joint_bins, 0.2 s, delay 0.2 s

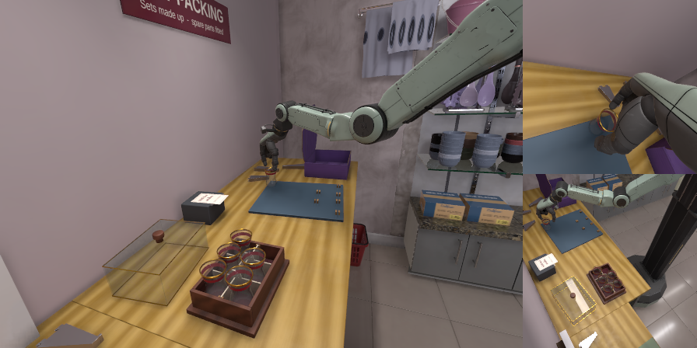R joints 26 43 57 -6 -64 10, 770 -339 125, -1 1 -100, 82 -58 -1, 42, tips 19 14 149, 19 98 150, 8 53 89, -13 48 80. Torso joints 743. Camera 309 581 441, 45 -83 -33, -88 -46 -6

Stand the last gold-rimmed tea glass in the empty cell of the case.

129 131 122 128 131 129 94 128 128 128 128 128 128 128 128 128 128 128 128 128
